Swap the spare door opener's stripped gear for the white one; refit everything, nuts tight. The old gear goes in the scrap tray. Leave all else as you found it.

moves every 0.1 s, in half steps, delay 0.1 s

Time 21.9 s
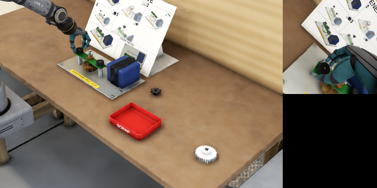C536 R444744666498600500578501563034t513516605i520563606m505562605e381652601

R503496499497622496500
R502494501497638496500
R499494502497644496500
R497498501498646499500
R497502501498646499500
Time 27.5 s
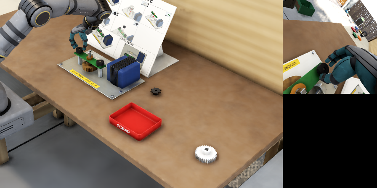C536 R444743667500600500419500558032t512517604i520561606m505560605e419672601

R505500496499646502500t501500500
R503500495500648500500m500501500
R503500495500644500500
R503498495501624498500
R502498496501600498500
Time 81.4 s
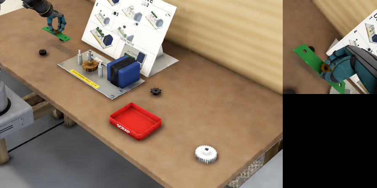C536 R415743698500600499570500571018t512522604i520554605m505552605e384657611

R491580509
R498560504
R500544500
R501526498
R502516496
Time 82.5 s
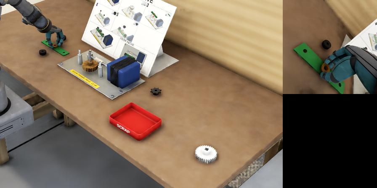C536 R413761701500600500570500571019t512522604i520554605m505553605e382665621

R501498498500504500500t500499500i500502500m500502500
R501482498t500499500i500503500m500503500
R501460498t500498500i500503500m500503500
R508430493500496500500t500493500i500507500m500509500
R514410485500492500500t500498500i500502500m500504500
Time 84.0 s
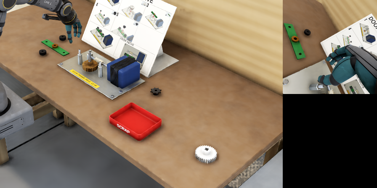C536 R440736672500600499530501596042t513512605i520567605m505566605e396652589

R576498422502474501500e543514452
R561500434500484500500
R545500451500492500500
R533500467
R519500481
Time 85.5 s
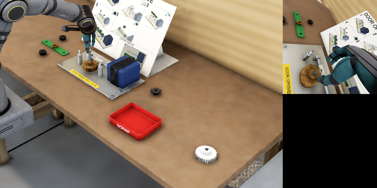C536 R455736655500600500514500599042t513512605i520567605m505566605e406655578

R500548500
R500558500
R500560500
R500556500t500504500i500497500m501497500
R501546498t500506500i500495500m501495500
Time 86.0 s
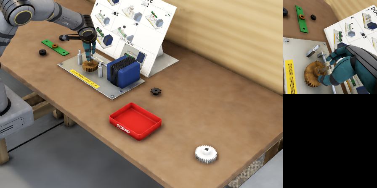C536 R455747655500600500514500599042t513512605i520567605m505566605e411659578

R501534498i500495500m500495500
R500522500t500505500i500495500m500495500
Rt500504500i500495500m500495500
R502504501t500504500i500495500m500495500
Rt500504500i500495500m500495500
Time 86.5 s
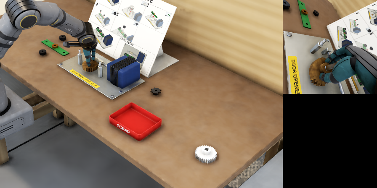C536 R455753655500600500514500599027t513519605i520559605m506559605e415661578

Rt499500500i500495500m500495500
Ri500499500m500495500
R500500500t500505499i499498499m500499499
Rt501514496i499496498m500497498
R500498500t502517496i499494499m500496498
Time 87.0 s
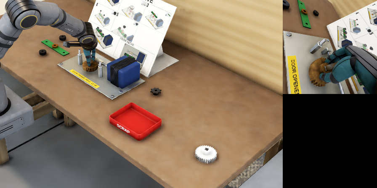C536 R455753655500600500514500599024t513519605i520556605m506555605e415662578

R500494500i499494498
R502488501t501514497i499493499m499494498
R502478501t501515496i499492498
R502462501t501516496m499493498
R500444500t501518495i499491497m500493497
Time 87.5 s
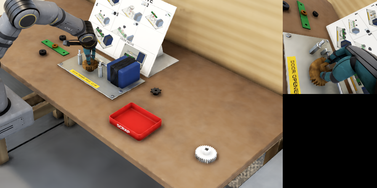C536 R455751655500600500514500599021t513521604i520556605m505555605e414661578

R500432500t502519494i499490497m500492497
R500428500
R502430501t502519494
R504436497
R512448481
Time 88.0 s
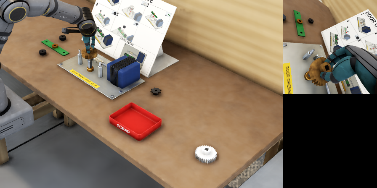C536 R455737655500600500514500599021t513522604i521556605m505554605e407656578

R523460460500504500500
R540478426499510502500
R556490399499520502500
R571500375499532502500
R577502362500544500500
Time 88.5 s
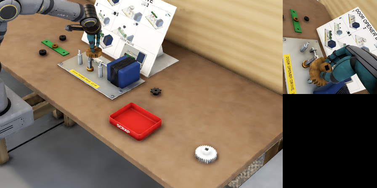C536 R462730642499600500521500598021t513522604i521556605m505554605e402654575

R580502357498556499500
R581502355498562499500
R581502355498568499500
R582502353500570500500
R582504353500570500500
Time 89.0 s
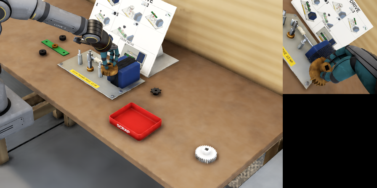C536 R479731612500600500560500580021t513522604i521556605m505555605e398652570

R582508358500566500500
R577516362498558499500
R573524371498550499500
R564536389498538499500
R553546410498526499500
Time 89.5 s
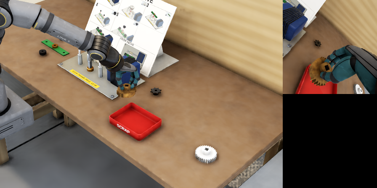C536 R495734582500600501588500547021t513522604i521556605m505555605e402655566

R537552436498516499500
R524552458
R514544478498504499500
R507532490
R503518499
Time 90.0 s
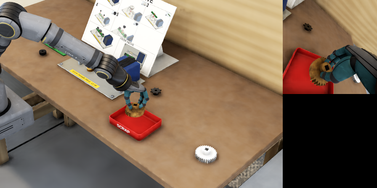C536 R502744570500600500592500538021t513522604i521556605m505554605e409660560

hold
hold
hold
R500504500
R502510501
R502518501
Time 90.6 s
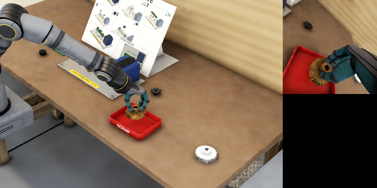C536 R502746570500600500593500538021t513522604i521556605m505555605e410661560

R501524503
R499530502
R500534500
R500538500
R500538500
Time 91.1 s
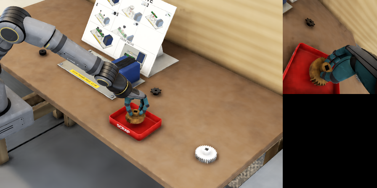C536 R502751571500600500593500538021t513522604i521556605m505555605e412663559

R502528501
R501516503
hold
R499502502
hold
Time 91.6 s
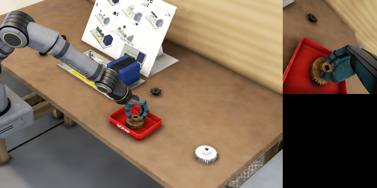C536 R502757571500600500593500538021t513522604i521556605m505554605e415665557

hold
R500500500502502501500t502514496i498492498m500494498
Rt501505499i499497499m500498499
R500500500500504500500t500499500i500501500m500501500
Rt500499500
R500494500t500499500i500502500m500502500
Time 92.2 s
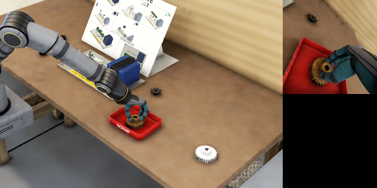C536 R502757571500600500593500537023t513521605i520556605m505555605e414665557

R502488501t500498500i500502500m500502500
R502476501t500495500i500506500m500507500
R502468501t500492500i500509500m500510500
R513468493500502500500i500507500m500508500
R526472484500504500500t500496500
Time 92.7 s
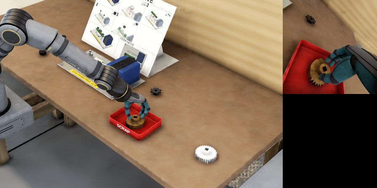C536 R502754571500600500593500536034t513516605i521563605m505562605e413664558

R554480469500510500500
R576484458500518500500
R593492446500526500500
R599494443500530500500
R595498446500528500500
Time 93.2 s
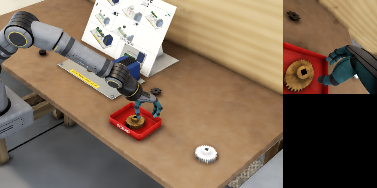C536 R513749564500600500596500528042t513512605i521566605m505566605e419668560

R585498452498524499500
R569500461498518499500
R554500469499512497500
R538500479
R525500486
